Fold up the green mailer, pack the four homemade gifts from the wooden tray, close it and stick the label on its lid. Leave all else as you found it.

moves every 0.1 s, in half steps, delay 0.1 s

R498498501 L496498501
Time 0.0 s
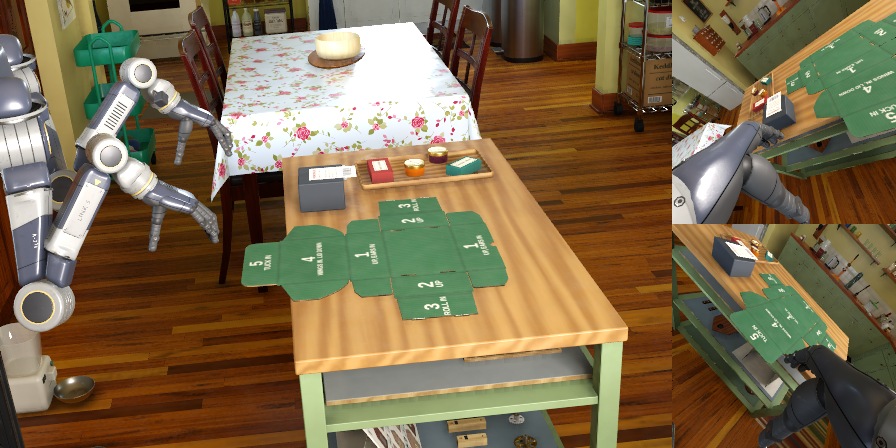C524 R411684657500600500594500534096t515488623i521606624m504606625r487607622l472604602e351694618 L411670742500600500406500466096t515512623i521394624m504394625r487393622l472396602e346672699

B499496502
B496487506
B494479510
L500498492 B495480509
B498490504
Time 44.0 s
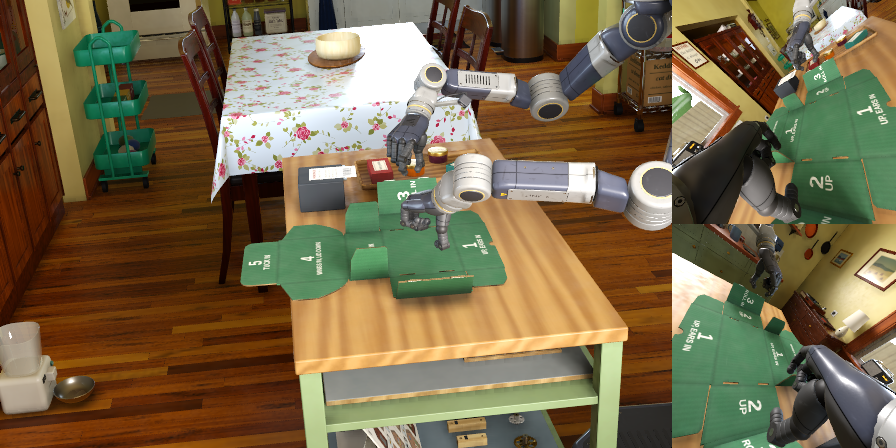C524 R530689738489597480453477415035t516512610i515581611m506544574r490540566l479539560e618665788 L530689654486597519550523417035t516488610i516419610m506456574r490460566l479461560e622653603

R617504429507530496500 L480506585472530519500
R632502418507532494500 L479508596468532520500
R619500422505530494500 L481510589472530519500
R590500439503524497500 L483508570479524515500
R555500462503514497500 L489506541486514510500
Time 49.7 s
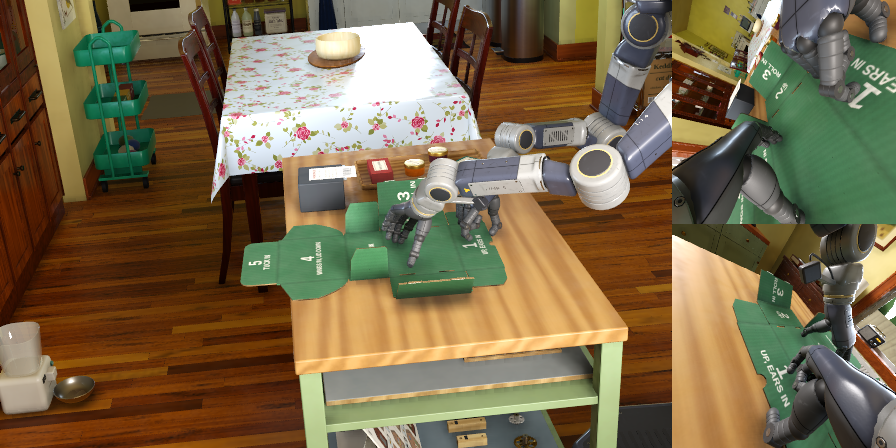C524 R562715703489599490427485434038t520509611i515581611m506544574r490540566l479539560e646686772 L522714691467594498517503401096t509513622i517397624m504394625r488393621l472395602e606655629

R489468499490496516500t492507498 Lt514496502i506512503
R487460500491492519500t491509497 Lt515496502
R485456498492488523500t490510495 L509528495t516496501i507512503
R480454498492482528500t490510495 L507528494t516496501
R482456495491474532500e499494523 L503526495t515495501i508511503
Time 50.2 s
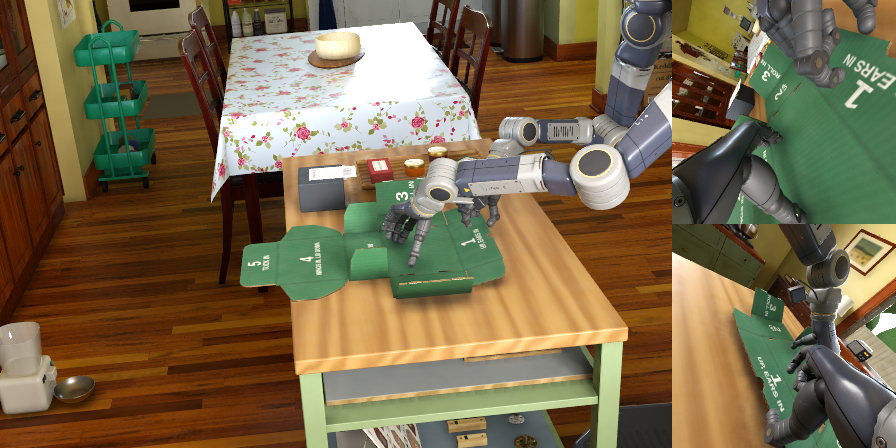C524 R561707703477596482433471431036t517511611i515581611m506544574r490540566l479539560e650688772 L522713691467594498516503401096t512513622i517398625m504394625r488393621l472395602e606655629

R486462494491468534500t502498501 L503528495t515496501i507511503
R480468498490468535500t504496502 Lt513496501
R471478502489468533500t504496502e476484532 Lt510496501
R460486514486468531500e474488512 L509530495t509496501
R453492523484468530500e472494492 Lt508495501
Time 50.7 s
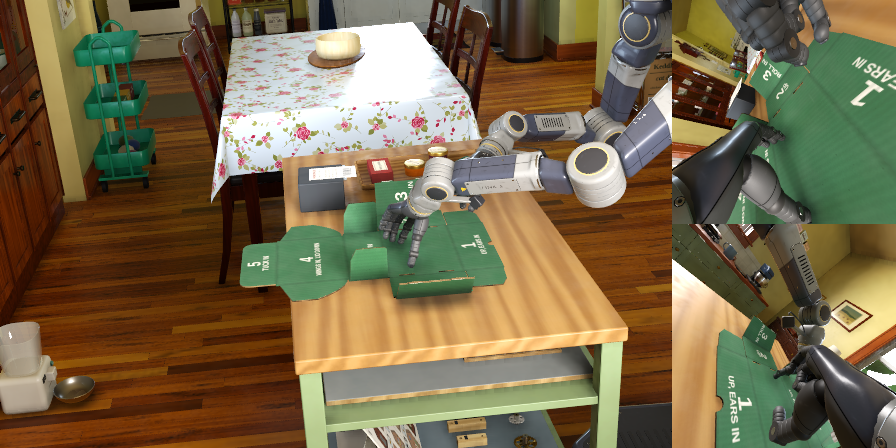C524 R554697701456583465467449421033t515514609i515581611m506544574r490540566l479539560e647685780 L521713691468595498516503401096t517514622i522398625m504394625r488393621l472395602e605654630

R449502524484476524500 L507528494
R444512523488484516500 L503526495t507495501i503510502
R448526520494492508500 L501526496
R457536515497498503500 L499524496t505495501i501511502
R472534511
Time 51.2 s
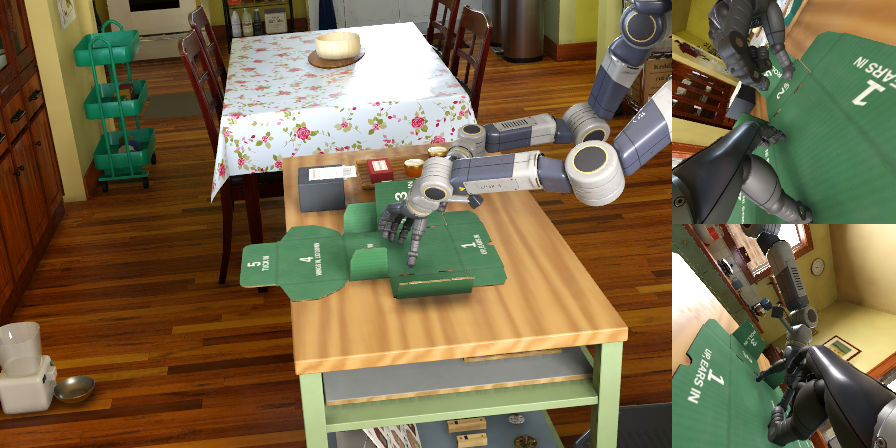C524 R540699707451569447492436423034t515513609i515581611m506544574r490540566l479539560e637681779 L520713691469595498516503401096t519514622i524398625m504394625r488393621l472395602e604653631

R485520507 Lt503494501
Lt502495501
R504498499 Lt501495501i499511502
R526476488 Lt500495501
R552458480501502498500 Lt499494501i498511503
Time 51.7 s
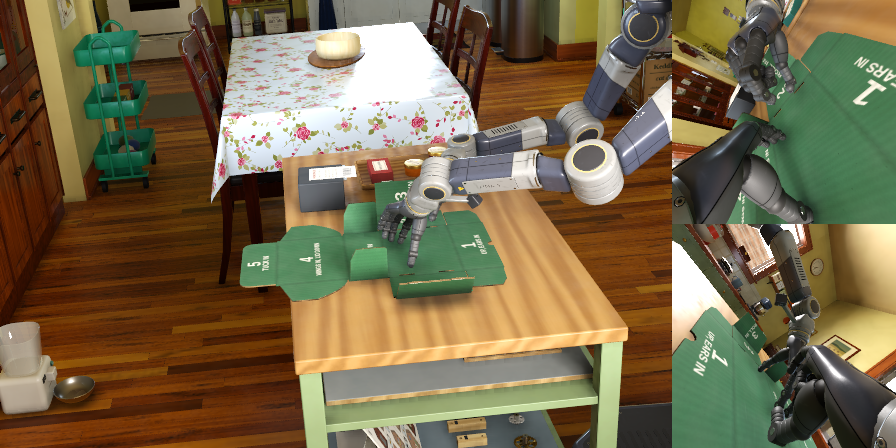C524 R537703709450569447493436424034t515513609i515581611m506544574r490540566l479539560e634680777 L520713691469595498515503401096t520514622i524398625m504394625r488393621l472395602e604653631

R566466476506508492500 Lt498494501i498512503
R568486475510516484500e562522498 Li497510502
R561500475513524475500e556518491 Lt499495501
R552506478517530468500e544516478 L498524494t499495501i498509502
R545508491518536463500 Li498509502
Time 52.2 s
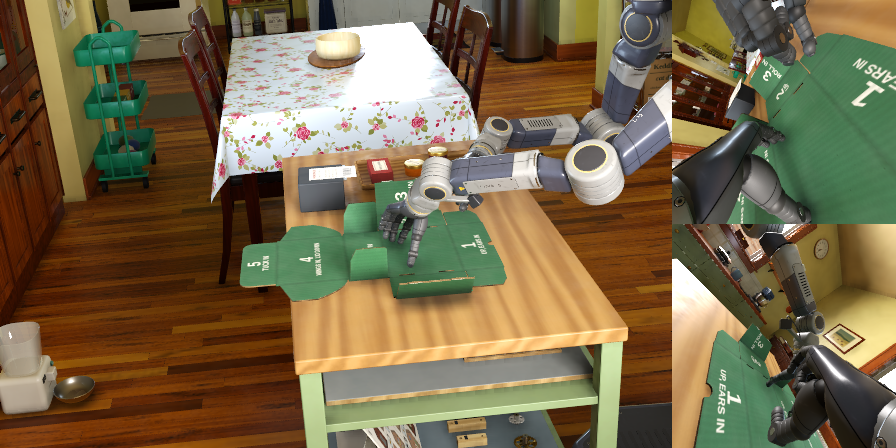C524 R553697703453578458477443421034t515513609i515581611m506544574r490540566l479539560e649686777 L520713691469595498515503401096t517513622i522399626m504394625r488393621l472395602e604653631

R541510513517542459500
R534512544516548457500 Li500508501
R529516575516552456500 Li500507501
R526518607516554456500 Lt498495501
R520520636518556455500 Li501506502
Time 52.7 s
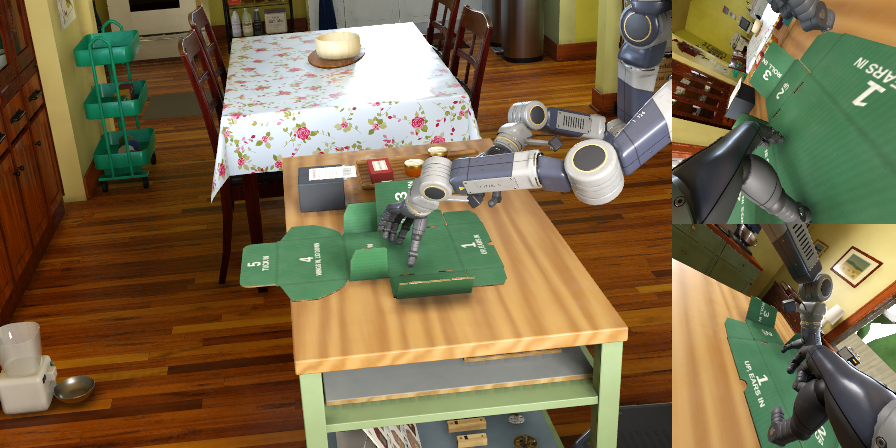C524 R566700711475596486430472434034t515513609i515581611m506544574r490540566l479539560e658689767 L520713691469595498516503401096t517513622i519400626m504394625r488393621l472395602e604653632

R514520636517550459500 Li502507502
R506516609512538469500
R501510573508524479500e483492528 Li503506501
R498508542505512488500e486494523 Lt498496500
R498504521503506495500 Li503505501
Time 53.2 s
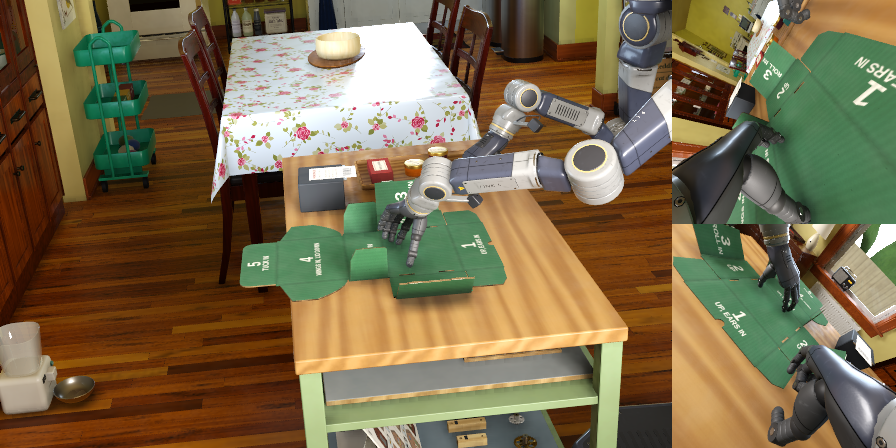C524 R571704742504600501406504466034t515513609i515581611m506544574r490540566l479539560e657689770 L520713691469595498516503401096t517512622i520401626m504394625r488393621l472395602e604653631

Li502506501
Lt498496501
Li503508502
R498502501 Lt498496501i503509503
Li503509503
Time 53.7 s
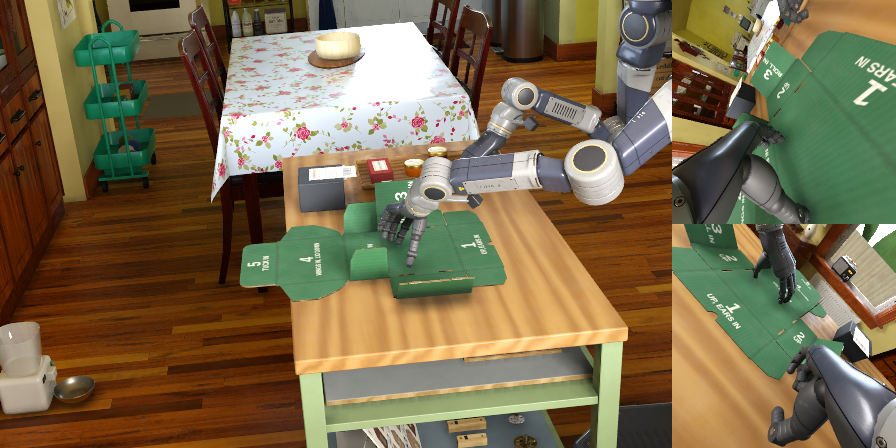C524 R571705744506600502405506469034t515513609i515581611m506544574r490540566l479539560e657689771 L520713691469595498516503401096t515512622i520400626m504394625r488393621l472395602e604653631

Li503507501
Li503505501
Li503504500
Li502504501
hold
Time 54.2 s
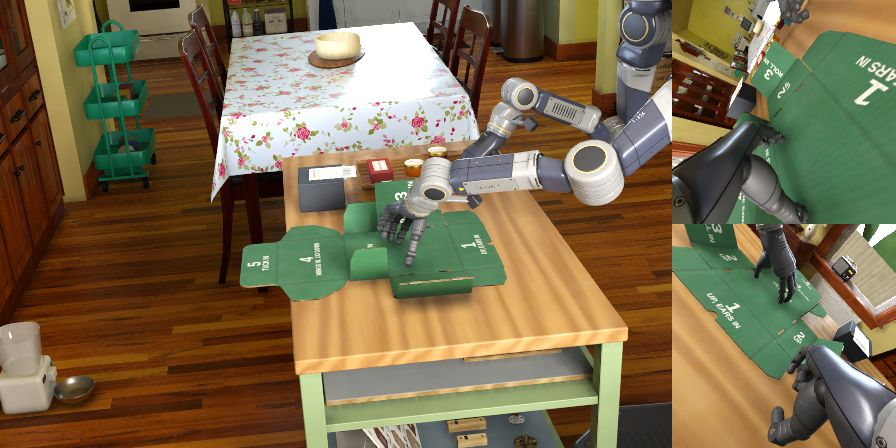C524 R571705744506600502405506469034t515513609i515581611m506544574r490540566l479539560e657689771 L520713691469595498516503401096t514510622i521401626m504394625r488393621l472395602e604653631

Li502506502
Lt501498500i503505501
Li503504501
hold
Lt501498501
Li502504501
hold
Lt502498501
hold
Li502503500
hold
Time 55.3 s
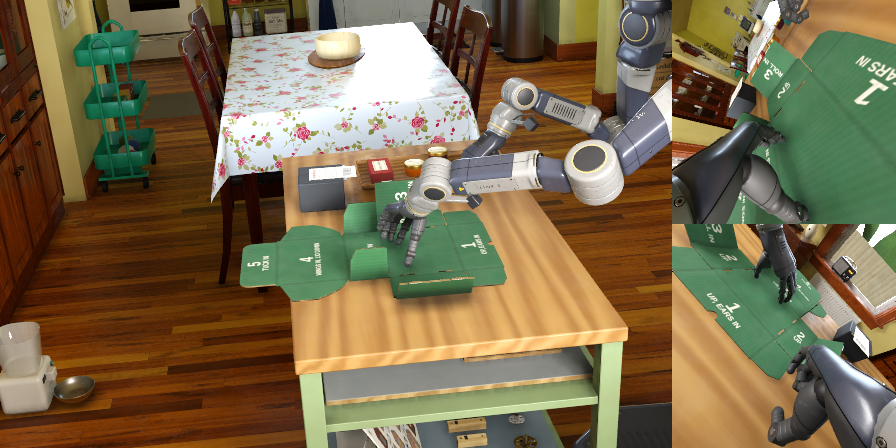C524 R571705745506600502405506469034t515513609i515581611m506544574r490540566l479539560e657689771 L520713691469595498516503401096t515510622i521401626m504394625r488393621l472395602e604653631

Lt502498500i502503501
Li502506502
Li502507502
Lt503498500i502505501
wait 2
Lt503498501
R502494499 Li502506502
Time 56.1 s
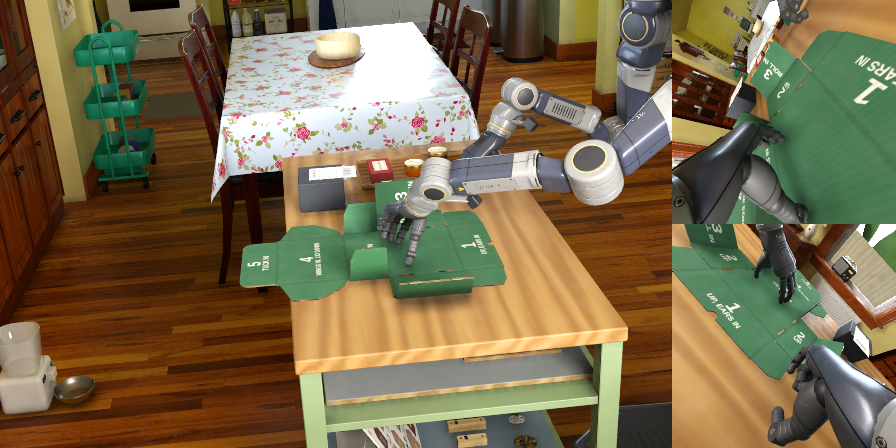C524 R571705744506600502405506469034t515513609i515581611m506544574r490540566l479539560e657689771 L520713691469595498516503401096t515510622i521400626m504394625r488393621l472395602e604653631

R508476500 L503524495i502507502
R514466498 Li502506501
R510474493500498500500 L503524495495498497500i502505501
R501488477499492502500 Li502504501
R491500442496482507500 Li501505501
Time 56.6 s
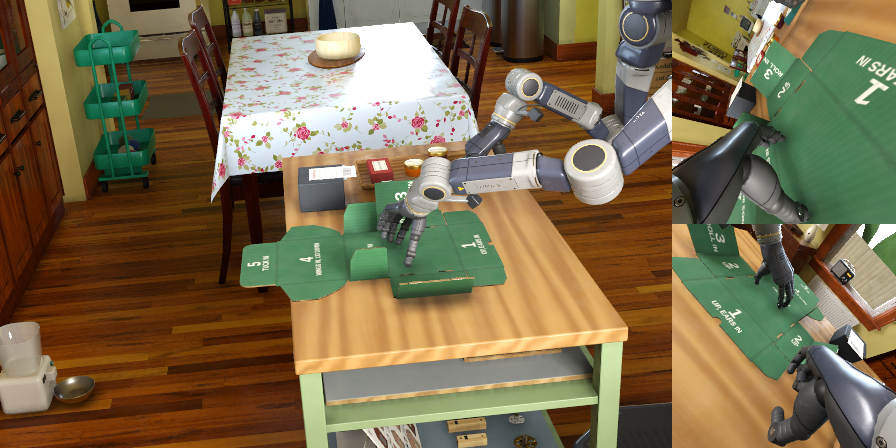C524 R573699743505600502406506468034t515513609i515581611m506544574r490540566l479539560e655688772 L520713691469595498516503401096t515510622i521400626m504394625r488393621l472395602e604653632

R484506407493472511500 L503524495t504498500
R481510381490464516500
R478514373489460518500
R481518381490462516500e462490507 Li501507502
R482522405491470513500e467490508
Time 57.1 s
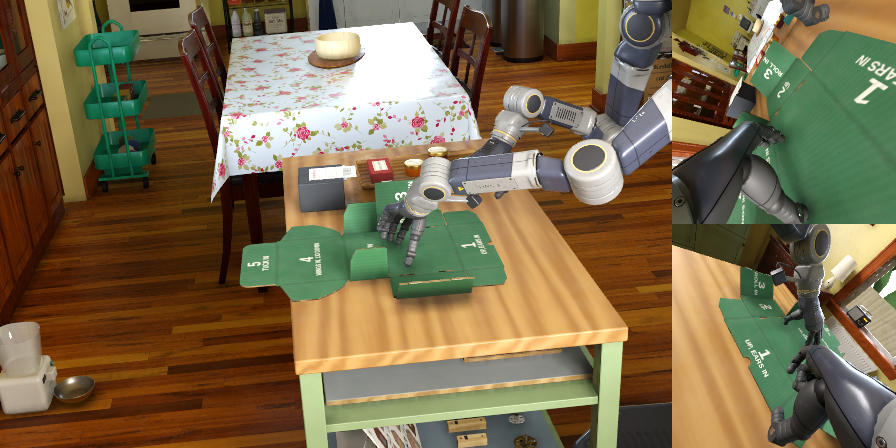C524 R568701715494600494420492441034t515513609i515581611m506544574r490540566l479539560e650687772 L520713690469595498516503401096t515510622i521399625m504394625r488393621l472395602e604653632

R485530444494484508500
R491534476497494505500 Li500507501
R496534493
R498530501498500501500 Li500506501
R496520501 Li500508502
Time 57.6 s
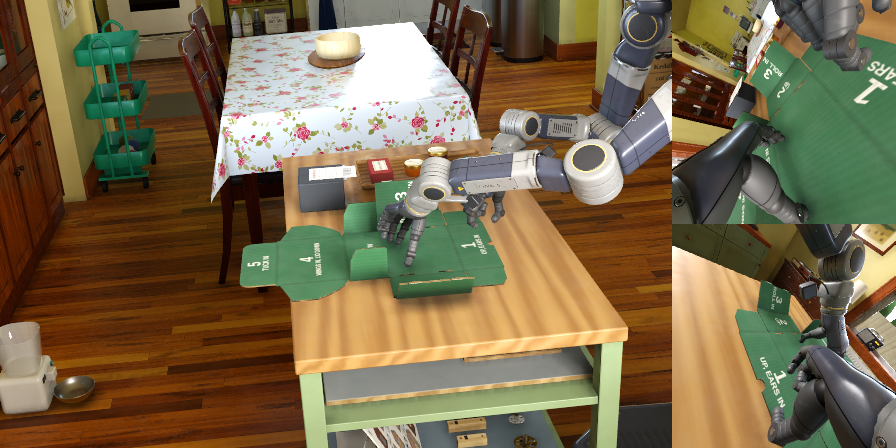C524 R565709704489599491428486433034t515513609i515581611m506544574r490540566l479539560e646686772 L520713691469595498516503401096t515510622i521399625m504394625r488393621l472395602e604653632

R498510501 Li500509502
hold
hold
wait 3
R498522501 Li501509502
R496540501
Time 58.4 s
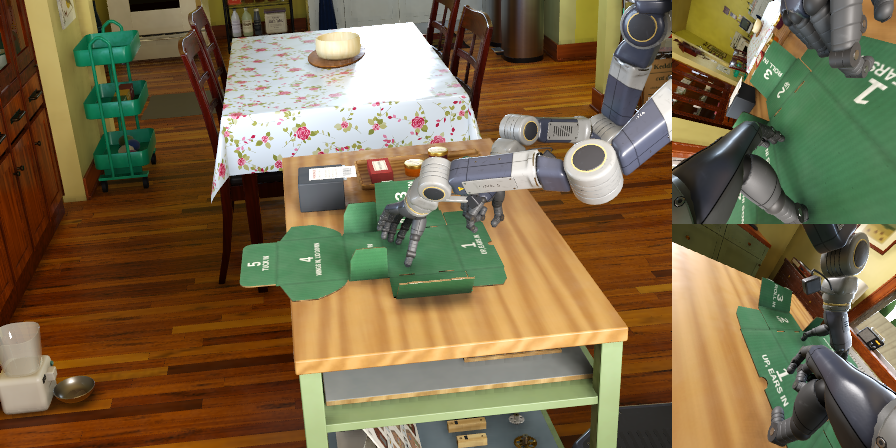C524 R565711704489599490427485433034t515513609i515581611m506544574r490540566l479539560e648687772 L520713691469595498516503401096t515510622i521400626m504394625r488393621l472395602e604653632

R498530501
R498510501
R496502499 L505526496
R491502498 L509528495e503504497
R485504498 L515530495e507506489
